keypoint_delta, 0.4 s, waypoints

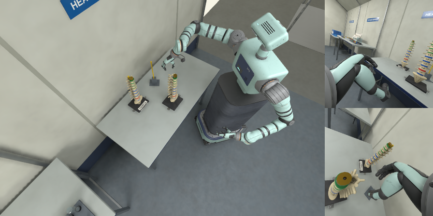R 13 945 824, 10 99 2, -99 10 -12, 42, tips 12 12 104, 20 66 105, 5 67 106. L 381 1183 430, -56 39 73, 83 20 53, 34, tips 13 -7 93, 13 -72 93, 5 -37 62. Base. Camera 2056, -3 89 46, 100 4 0

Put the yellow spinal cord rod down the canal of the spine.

R502501500512498503483500499t501479499i494522499m500470462 L500499500504502502496500498t501500500i500500500m500500499 B500500500
